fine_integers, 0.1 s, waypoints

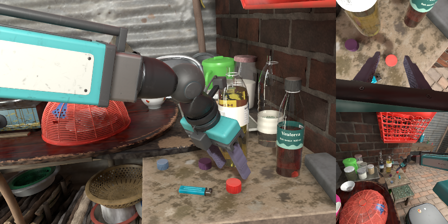R 647 259 705, 39 29 -87, 59 -80 0, 62. Camera 496 -339 1067, 2 94 -33, 100 -5 -9
64733,25922,70460,-27497,-9060,-7197,6151

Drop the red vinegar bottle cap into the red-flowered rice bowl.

64727,25924,69650,-27391,-9284,-7172,6151
